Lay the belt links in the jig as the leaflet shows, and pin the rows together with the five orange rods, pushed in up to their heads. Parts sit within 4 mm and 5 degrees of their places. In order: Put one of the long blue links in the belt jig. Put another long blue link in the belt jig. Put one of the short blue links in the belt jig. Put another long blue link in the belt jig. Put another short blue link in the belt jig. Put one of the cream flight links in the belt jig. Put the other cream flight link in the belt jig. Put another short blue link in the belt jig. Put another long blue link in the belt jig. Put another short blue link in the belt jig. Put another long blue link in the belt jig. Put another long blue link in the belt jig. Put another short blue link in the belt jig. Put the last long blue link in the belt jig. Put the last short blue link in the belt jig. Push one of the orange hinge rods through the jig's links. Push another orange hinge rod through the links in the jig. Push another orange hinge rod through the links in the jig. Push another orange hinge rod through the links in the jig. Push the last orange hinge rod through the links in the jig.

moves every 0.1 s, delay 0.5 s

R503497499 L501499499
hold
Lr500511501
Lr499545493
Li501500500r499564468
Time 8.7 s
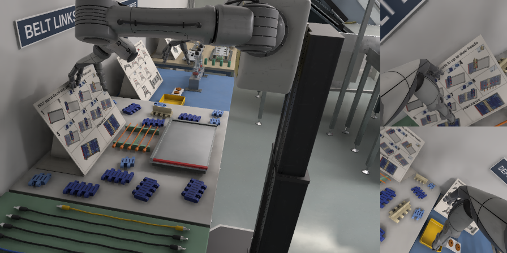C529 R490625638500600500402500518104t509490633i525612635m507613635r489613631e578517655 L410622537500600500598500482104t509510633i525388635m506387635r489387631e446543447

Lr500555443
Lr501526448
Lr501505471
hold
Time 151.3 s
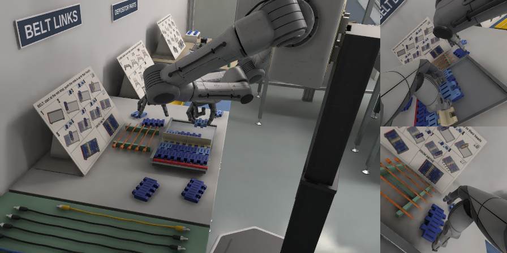C529 R466671582497600500400497507104t509490633i525612635m507613635r489543571e578620604 L522655541496600501599504484045t513481634i525420635m507420636r489453560e483593478

L500511496t499487498
L500504497t499487498
L500500498500501500500t499487498
Lt499487498
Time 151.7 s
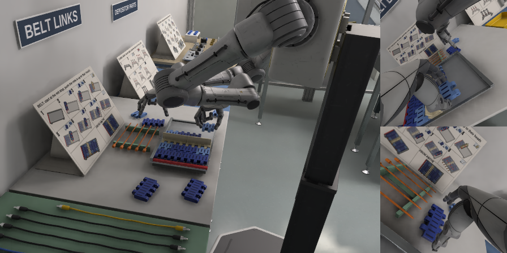C529 R466671582497600500400497507104t509490633i525612635m507613635r489543571e578620604 L528665544496600500598504483045t513481634i525420635m507420636r489453560e490599485

Lt499487498
Lt499487498
Lt499487498
Lt499487498
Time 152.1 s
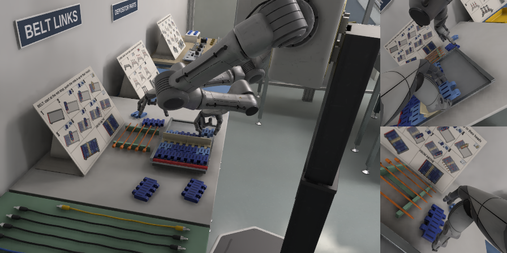C529 R466671582497600500400497507104t509490633i525612635m507613635r489543571e578620604 L528669543496600501598504482045t513481634i525420635m507420636r489453560e491601484

Lt499487498
Lt499487498
Lt499487498
L501500499t499487498
Lt499487498
Lt499487498
Lt499487498
Lt499487498
R501500499 Lt499487498
R501505499 L500500498t499487498
R500512499500501500500 L500500497499500500500t499487498
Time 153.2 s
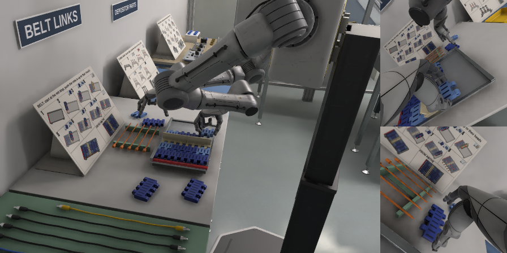C529 R466671582497600500400497507104t509490633i525612635m507613635r489543571e578620604 L528669543496600501598504482045t513481634i525420635m507420636r489453560e490600483

R500516499 L499501495t499487498
R501517498 L499502495t499487498
R501514499 L499502493t499487498
R501510499 L499500492t499487498
R501506499 L499500491t499487498
L499500490t499487498
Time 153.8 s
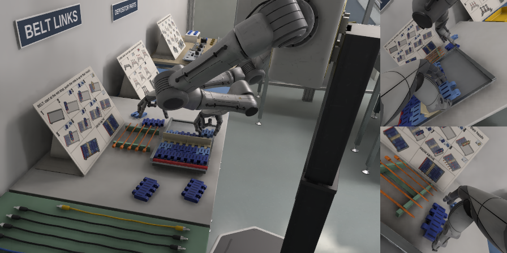C529 R466676582497600500400497508104t509490633i525612635m507613635r489543571e578621602 L527669542496600500598504482045t513481634i525420635m507420636r489453560e490600483

L499500491t499487498
L500499493t499487498e497497497
L501500496501500505500t499487498e502501504
L503502498502500510500t499487498e508505511
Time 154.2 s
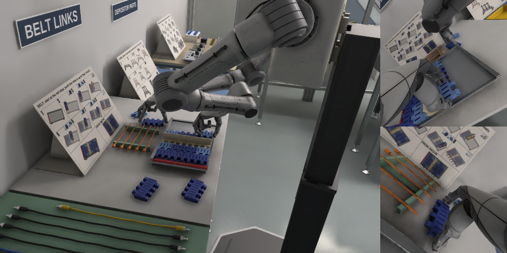C529 R466681581497600500400497508104t509490633i525612635m507613635r489543571e578622600 L527670539496600500598504482045t513481634i525420635m507420636r489453560e489601481

L505503500502500512500t499487498e507496528
L505502500502500510500t498487498e501473554
L502500500501499507500t498487498e498471548
R501499501 Lt498487498
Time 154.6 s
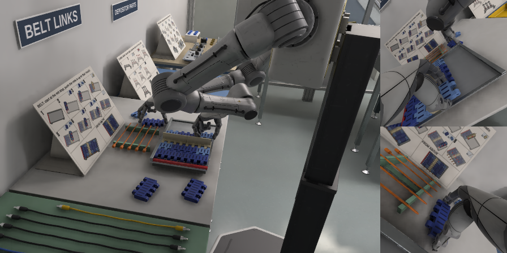C529 R466681581497600500400497508104t509490633i525612635m507613635r489543571e578622600 L526670536495600500598505482045t513481634i525420635m507420636r489453560e488600478

L500499499t498487498
Lt498487498
Lt498487498
R501499499 Lt498487498
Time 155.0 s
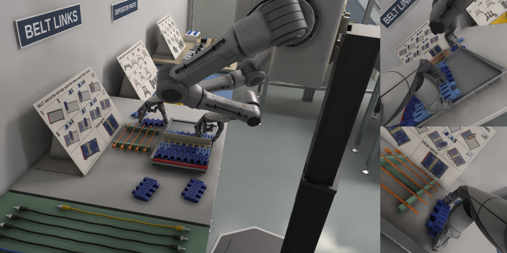C529 R466681581497600500400497508104t509490633i525612635m507613635r489543571e578622600 L527671536480598504596520482045t513481634i525420635m507420636r489453560e491597490

Rt501506501i500497501m500497500 Lt499494499i500503500m500503499
Rt501507501i500495501m500495500 Lt500501500i500501500m500501500
Ri500496500 Li500499500m500499500
Rt500499500i501500500m500495500
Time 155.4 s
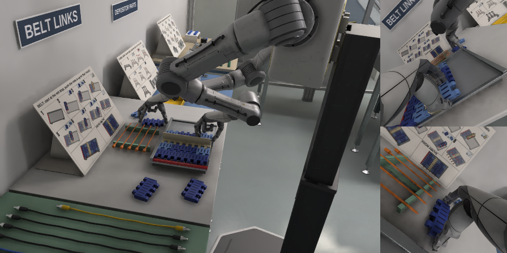C529 R466681581497600500400497508104t509490633i525612635m507613635r489543571e578622600 L526671536479598503596521483045t513481634i525420635m507420636r489453560e491594496

Rt500499500i500503499m500495500 Lt500500499i500498500m500498500
Rt500504501i500498500m500499500 Lt500501500
Rt501511502i500495501m500499500r500500498 Lt499505500i500495500m500495500
Rt501516502i500493501m500497500r500500497 Li500493500m500492499r500502505
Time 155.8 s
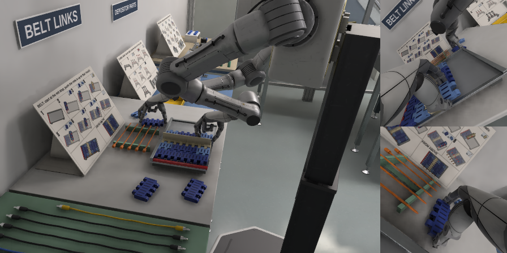C529 R466681581497600500400497508098t509495634i525609636m507609635r489543571e578622600 L526671536479598503596521483047t513483634i525420635m507420636r489453560e491594496

Rt500513501m499494500r500500497
Rt500511501i499494501r500500497 Lt500501500m500497500r500501506
Rt500510502r500500497 Lr500501506
Rt500511502r500500497 Lr500501505
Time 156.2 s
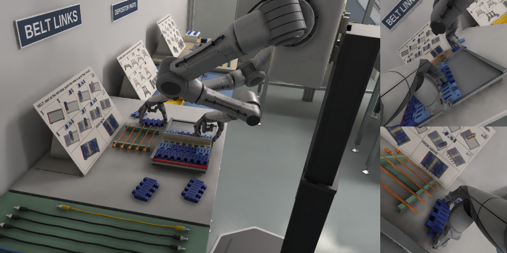C529 R466681581497600500400497508097t509495634i526608635m507608635r489543571e579622600 L526671536479598503596521483051t513485634i525417635m507417636r489453560e491594496

Rt500511502m500494501r500500497 Lr500501504
Rt500512502r500501497
Rt500511501r500501497
Rt499511501r500501497
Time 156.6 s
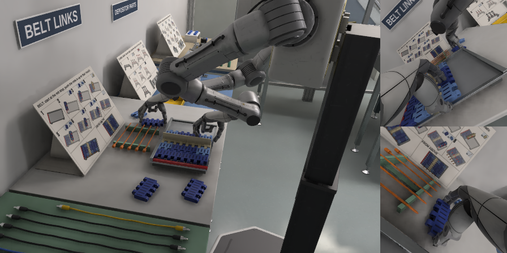C529 R466681581497600500400497508095t510497634i525608635m507608635r489543567e578622600 L526671536479598503596521483061t512488634i525411635m507410635r489455566e491594496

Rt499511501r500501498
Rt499511501
Rt499511501r500502499
Rt499511501
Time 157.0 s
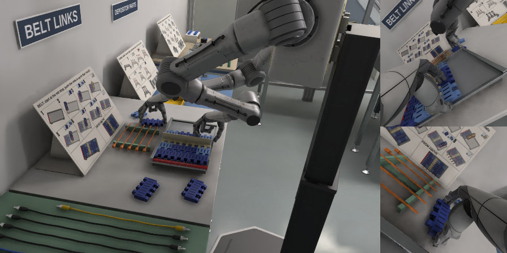C529 R466681581497600500400497508096t510496634i525608635m507608635r489544563e578622600 L526671536479598503596521483060t512488634i525411635m507411636r489456571e491594496

Rt499511501
Rt499511501
R501495499t499511501
R501487499t499511501
R500477499t498511501 L501495499e497494504
R500468499t498511501 L501488499e495482515
R505467497500501500500t498511501 L500483498e493474520
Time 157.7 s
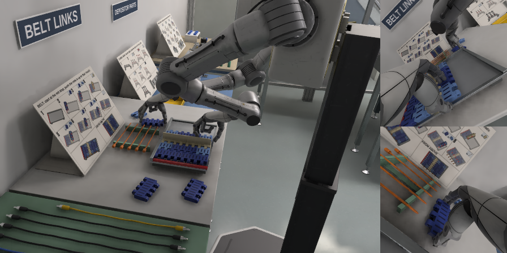C529 R466681581497600500400497508096t510496634i525608635m507608635r489547560e578622600 L526671536479598503596521483060t512488634i525411635m507411636r489456571e491594496

R513472493500502500500t498511501 L499482495e492473518
R525480486500503499500t498511501 L497483487499500498500e488479503
R537487478500504499500t498511501 L493484474499500496500e480488479
R546493471501504500500t498511501 L488484460499500493500e471495449
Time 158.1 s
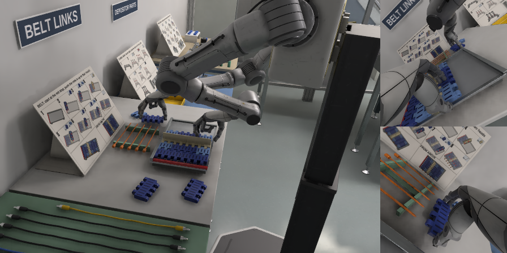C529 R466674581497600500400497508095t510496634i525608635m507608635r489547560e579621601 L527670536479598503596521483060t512488634i525411635m507411636r489456571e491593496

R551498468501505500500t498511501m501494500 L483483447498500490500e466498419
R549500470500504499500t498511501 L481484444498501489500e471496404
R541501475500503499500t498511501 L482487446499501490500e481494402
R529504482t498512501 L486493458500500493500e492495418
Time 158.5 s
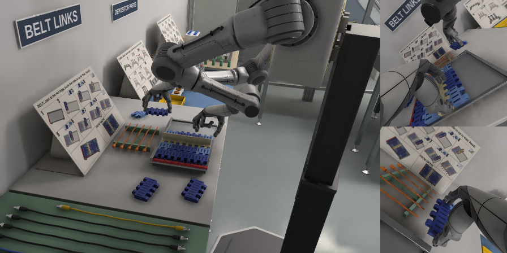C529 R473664578497600500401497511095t510496634i525608635m507608635r489547560e582622603 L525663533481598503597519482060t512488634i525411635m507411636r489456571e487584502

R518508489t498512502 L491501471e501500441
R509510494t498512502 L496504484499500499500e504503465
R503511497t498512501 L499503494
R501510498t498512501i500495501 L500500499500500500500
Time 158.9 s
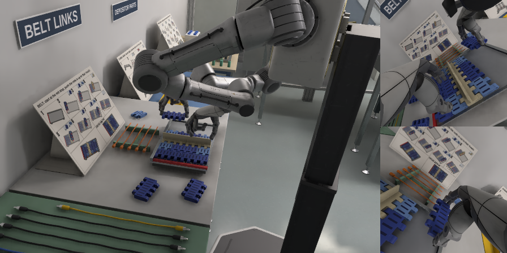C529 R493663566496600501402496517095t510496634i525607635m508607635r489547560e598629597 L519656512495600500598505481060t512488634i525411635m507411636r489456571e475582473

Rt498511501
Rt498511501m499494500
R502499499t498511501
Rt498511501
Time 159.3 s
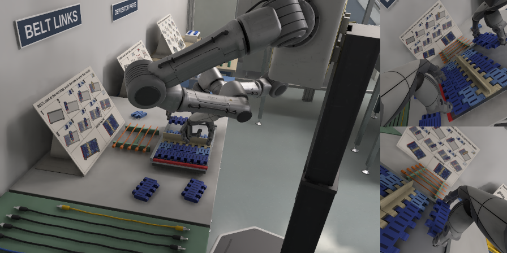C529 R499667561497600501402497518095t510496634i525607635m508607635r489547560e605631593 L515657501500600499598499481060t512488634i525411635m507411636r489456571e474582447

Rt498512502
Rt498512502
Rt498512502
Rt498512501
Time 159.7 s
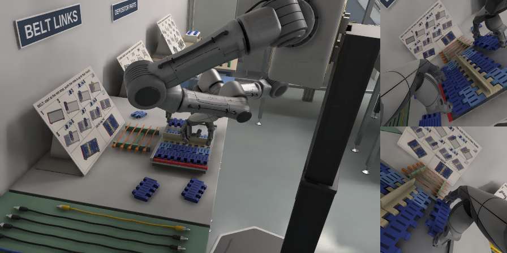C529 R499668561497600501402497518095t510496634i526607635m507607635r489547560e605631593 L515656501500600500598500481060t512488634i525411635m507411636r489456571e474582446

Rt498512501
Rt498512501
Rt498511501
Rt497511501
R501499501t497512501
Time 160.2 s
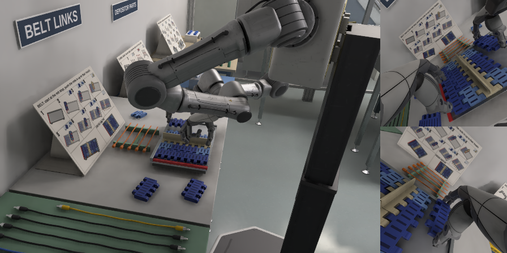C529 R499669561497600501402497518095t510496634i526607635m507607635r489547560e605631593 L515656501500600500598500481060t512488634i525411635m507411636r489456571e474582446

Rt497512501
Rt497512501
Rt497511501 Le502502497
Rt497511501 L502500501e510513481
Rt497511501 Le521525465
Rt497512501 Le529531458
Rt497512501 Le533531459
Rt497512501 L501500499e536530462
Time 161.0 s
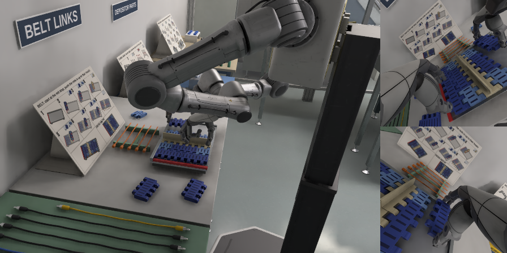C529 R499669561497600501402497518095t510496634i526607635m507607635r489547560e605631593 L515656501500600500598500481060t512488634i525411635m507411636r489456571e474582446

Rt497511501 Le539530466
Rt497511501 Le542530469
R501499500t497511502m500495501 Le545529473
Rt497512502 Le549528476
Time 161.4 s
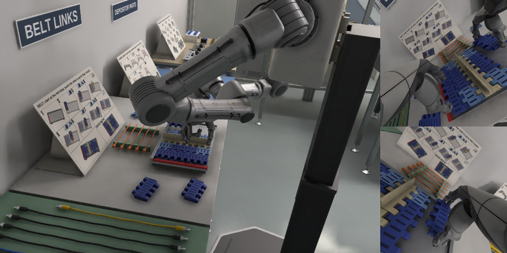C529 R499669561497600501402497518095t510496634i526607635m507607635r489547560e605631593 L515656501501600499598499481060t512488634i525411635m507411636r489456571e481591435

Rt497512501 Le551528480
Rt497511501m500494500 Le554527484
Rt497511501 Le556526488
Rt497511501 Le559523493
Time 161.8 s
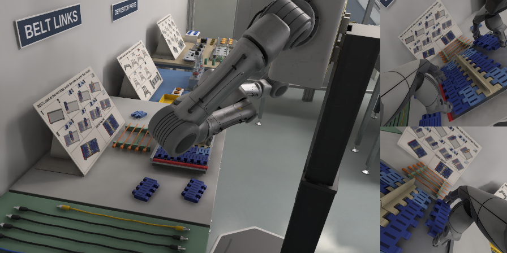C529 R499669561497600501402497518095t510496634i526607635m507607635r489547560e605631593 L515657501501600499598499481060t512488634i525411635m507411636r489456571e497603421

Rt497511501 Le561522497
Rt497511501 Le563521502
Rt497511501 Le565519507
Rt497511501 Le567516513
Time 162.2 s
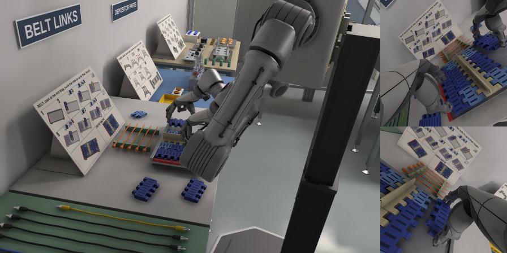C529 R499669561497600501402497518095t510496634i526608635m507608636r489547560e605631593 L515657501501600499598499481060t512488634i525411635m507411636r489456571e518615412

Rt497511501 Le567513518
R501500500499501500500t497511501 L502501496t500502500i500497500m500497500e556507515
R501502499t497511501 L501503489500498501500t499506500i500493500m500493500e534499501
R500504498499501501500t497511501 L500505482500493501500t499509500i500490500m500490500
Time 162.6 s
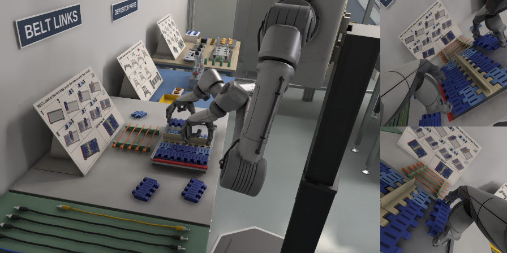C529 R499669561497600501402497518096t510496634i526607635m507607635r489547560e605631593 L515657501501600500598499481060t512488634i525411635m507411636r489456571e542624411

R498503496t497511501 L500507476500483501500t498511500i500489500m500489500
R498502494t497511501 L501508474500474501500t498511500i500489500m500489500
R499500493t497511501 L501507476500469502500t498511500i500490500m500489500e531503519
R500500493t497511501 L501506478500468502500t498510499m500490499e527504524
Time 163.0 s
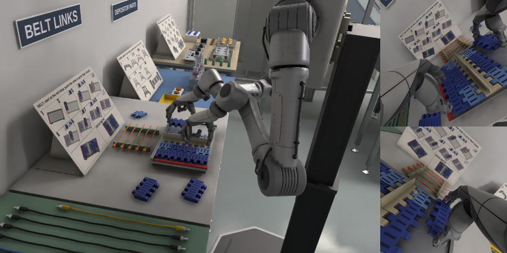C529 R500669561497600500402497518096t510496634i526607635m507607635r489547560e605631593 L515657501501600500598499481061t512488634i525411635m507411636r489456571e568629416

R500500492t497511501 L500506479499468501500i500496500e524504528
R499500491t497511501 L500507479499468501500i500496499e521504530
R499499492499500500500t497511501 L500507479499469501500e518504531
R500499494500500501500t497511501 L501507478499469501500e515504532
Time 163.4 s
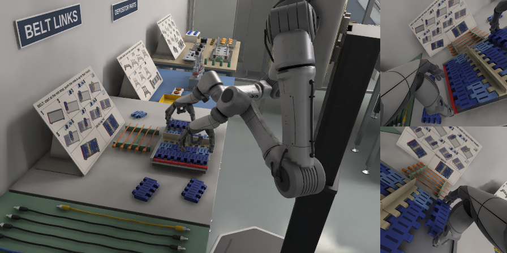C529 R499670559497600499402497519096t510496634i526607635m507607635r489547560e605632591 L515660491501600500600499503086t510500634i525398635m507398636r489456571e579628416

R502501497501500504500t497511501 L501506478499468500500i500499500e511504533
R503503499501500507500t497512501 L501507478499468500500e507504533
R503503500501500507500t497512501 L500509478498469500500e504504532
R503502500501500506500t497512501 L500512479498474501500e502502524
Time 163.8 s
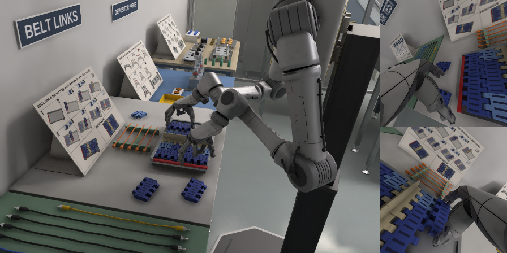C529 R498671556497600499402497519095t510496634i526607635m507607635r489547560e603633588 L514663481499600500585501552104t509510633i526389635m507388635r489456571e592629429

Rt497511501 L500514481499484500500e501500510
Rt497511501 L500512486500492500500e501500500
Rt497512501 L500506493
Rt497512501
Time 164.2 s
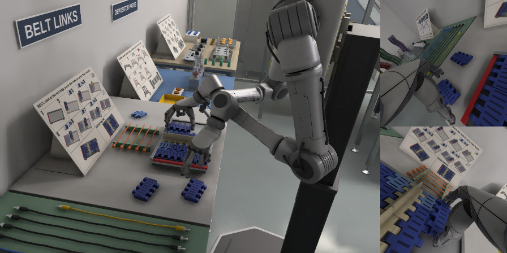C529 R498671555491600500402492519095t510496634i526607635m507607635r489547560e606633588 L514666473499600499558501581104t509510633i526387635m507388635r489456571e596630439

Rt497512501
Rt497511501
Rt497511501
Rt497511501
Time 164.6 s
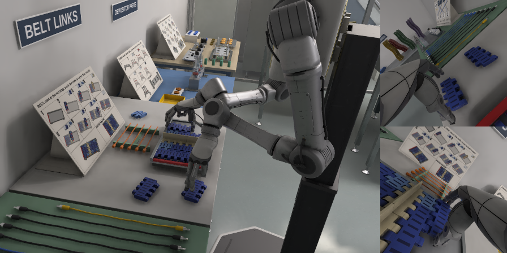C529 R498672555486599501403486519095t510496634i526607635m507607635r489547560e609633587 L514671465499600498535502594104t509510633i526387635m507388635r489456571e597631444

Rt497512501
Rt497512501
Rt498506501i500497501m500497500
Rt500501500i500499500m500499500
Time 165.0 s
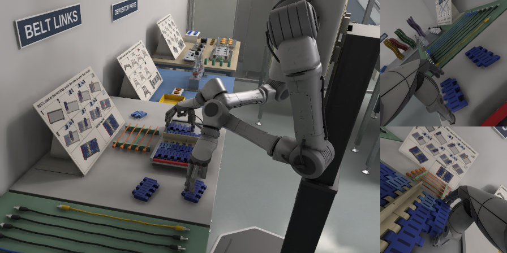C529 R498672555486599501403486519095t510496634i526607635m507607635r489547560e609633587 L513671465499600498535502594104t509510633i526387635m507388635r489456571e597631444

Rt500499500i500501500m500501500
hold
Rt500499500i500502500m500501500
Rm500501500
Rt499495499i500504499m500504500r500499502
Rr500499505
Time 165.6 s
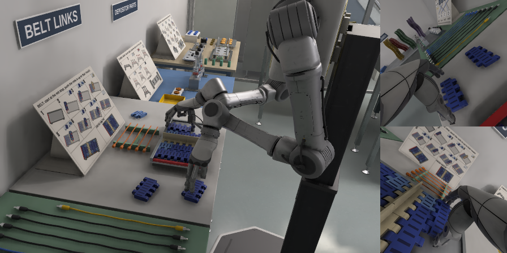C529 R498672555486599501403486519097t509495633i526607635m507608635r489547560e609633587 L513671465499600498535502594104t509510633i526387635m507388635r489456571e597631444

Ri500502500r500499506
Rt500499500m499501500r500499506
Rr500499505
Rr500498504
Rr500499503
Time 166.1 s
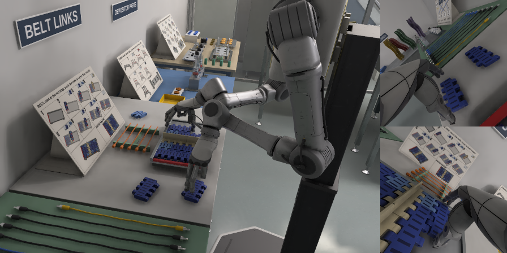C529 R498672555486599501403486519103t509492633i526611635m508611635r489546561e609633587 L513671465499600498535502594104t509510633i526387635m507388635r489456571e597631444

Rr500499502
R501496499 L501503498499501500500
R501490499e496499504 L500509496499503500500
R500485500 L499513495500503500500
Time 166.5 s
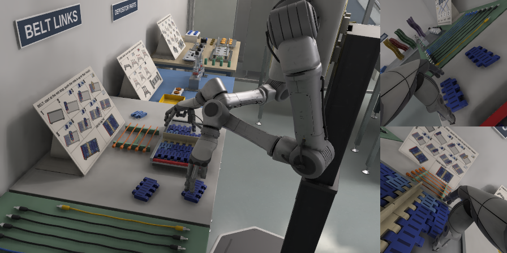C529 R498672555486599501403486519104t509489633i526612635m507612635r489545568e609633587 L513671465499600498535502594104t509510633i526387635m507388635r489456571e597631444

R498483501 L499516495500503500500
R494486505 L500516496
R486490512500501499500 L501513498
R476495522500504499500 L501509500
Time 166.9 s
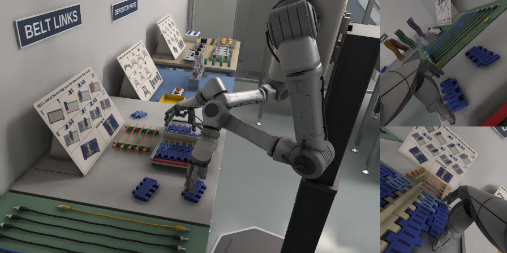C529 R498671555486599501403486519104t509490633i526612635m507613635r489543571e609633587 L513672464499600497536503593104t509510633i526387635m507388635r489456571e597631444

R466497530500507499500e470493506
R459499535500510498500e464491505
R455498539500512497500e459489502
R453498541500513497500e456487501
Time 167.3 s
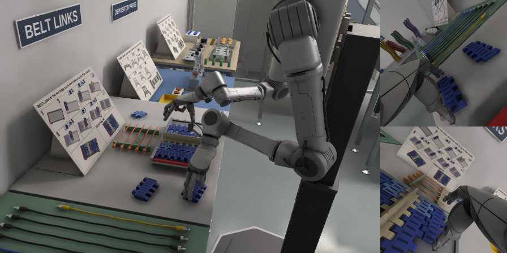C529 R495665557487599501403487520104t509490633i526612635m507613635r489543571e605632590 L513680463499600497539503592104t509510633i526387635m507388635r489456571e597630441

R452498541500513498500e454484501
R453499541500513498500e451476511
R454499541500513498500e451472511
R457501539500512499500e455474503
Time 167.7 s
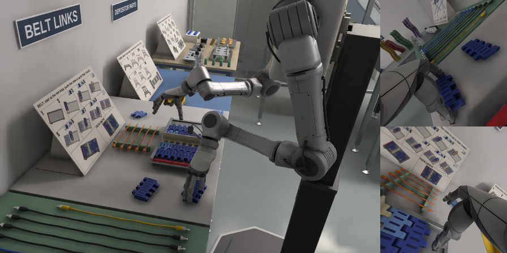C529 R481665569490599502405490530104t509490633i526612635m507613635r489543571e594630592 L513681463499600497539503592104t509510633i526387635m507388635r489456571e597630441

R464506531500509500500e463479496
R475511523500505500500
R487515513
R495513507501501501500
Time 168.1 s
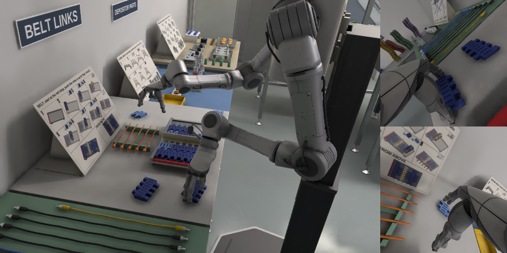C529 R461665587495600502412495547104t509490633i526612635m507613635r489543571e575623594 L513681463499600497539503592104t509510633i526387635m507388635r489456571e597630441

R500508502
hold
L501500500500501500500
R501499500
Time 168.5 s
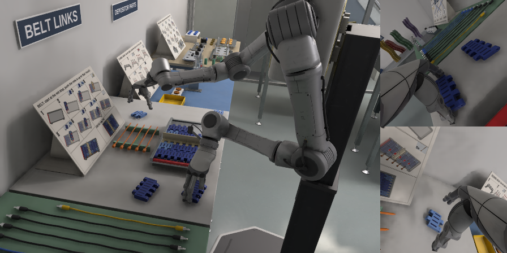C529 R447668599497600501418497557104t509490633i526612635m507613635r489543571e559613594 L513681463499600497539503592104t509510633i526387635m507388635r489456571e597630441

hold
hold
hold
Le492501491
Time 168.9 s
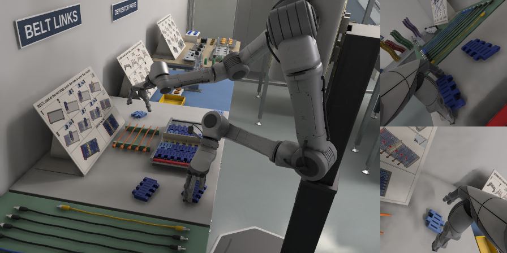C529 R447671600497600502418496557104t509490633i526612635m507613635r489543571e557613593 L513681463499600497539503592104t509510633i526387635m507388635r489456571e597630441

Le486502482
L500499499t500497501i500503501m500502501e484502480
Lt501493501i500506501m500506501e488502487
Li500506500m500506500
Li500504500
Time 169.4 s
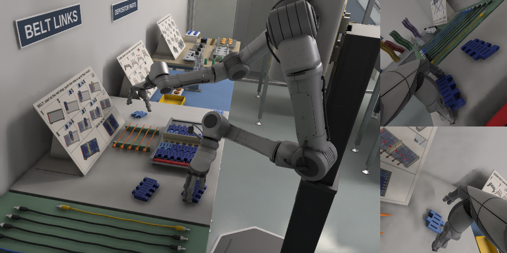C529 R447671600496600502418496557104t509490633i526612635m507613635r489543571e557613593 L513681463499600497540503592104t509510633i526387635m507388635r489456571e596630439

Lt500499500i500500501m500499500
Lt500494501i500501501m500501500r500500499
Lt500489502i500505501m500504500r500500497
Lt500488502i500508501m500506500
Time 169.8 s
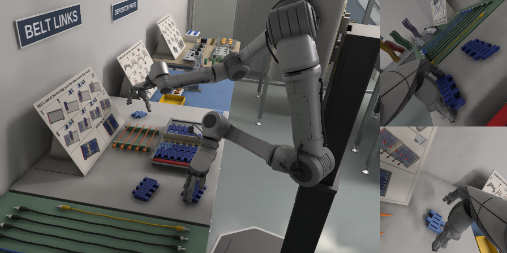C529 R447672600496600502418496557104t509490633i526612635m507613635r489543571e557613593 L513681463499600497540503592098t509506634i526392635m507392636r489456571e592631433

Lt500488503i500505501r500500497
Lt500487502r500500497
Lt500487502m500503500r500500497
Lt500487502r500500497
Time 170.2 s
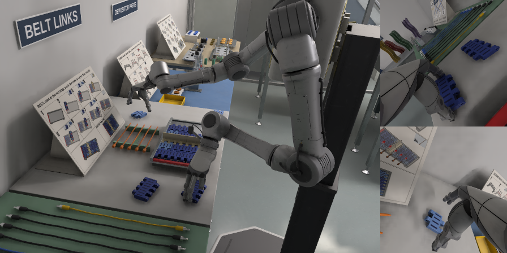C529 R447671600496600502418496557104t509490633i526612635m507613635r489543571e557613593 L513681463499600497540503592097t509505634i526392636m507393635r489456570e592631433

Lt500488502r500499497
Lt500488502r500499497
Lt500487502r500499497
Lt500487502i499503500r500499498
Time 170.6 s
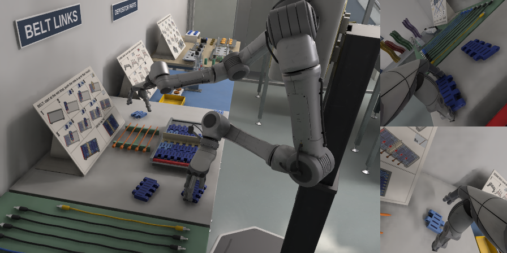C529 R447672600496600502418496557104t509490633i526612635m507613635r489543571e557613593 L513681463499600497540503592096t509506634i526393636m507394635r489456566e592631433

Lt500487502r500499498
Lt500487502r500499499
Lt500487502r500499499
L501493500t500487502
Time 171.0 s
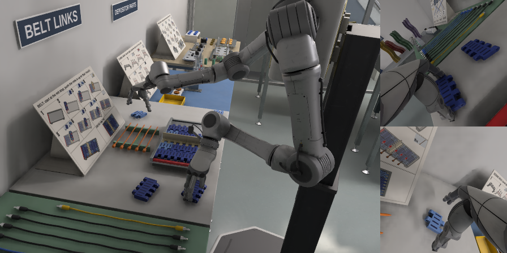C529 R447672600496600502418496557104t509490633i526612635m507613635r489543571e557613593 L513681463499600497540504592096t509506634i526393636m507394635r489455562e592631433

L501485500t500487502
L502478500t500487502i500503500m500503501
L503475500500501500500t500487502e504500506
L510478504500505500500t500487502
L519484510500509500500t500487502
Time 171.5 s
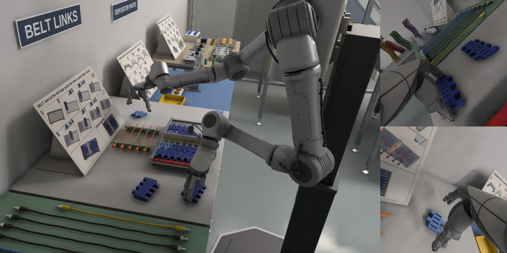C529 R447672600496600502418496557104t509490633i526612635m507613635r489543571e557613593 L513681463499600497540503592096t509506634i525393636m507394635r489454560e592631433

L529491515500517500500t500487502
L536495518500524501500t500487502e519484469
L540497520500529500500t500487502e516481462
L540499520500530500500t500487502e511481462
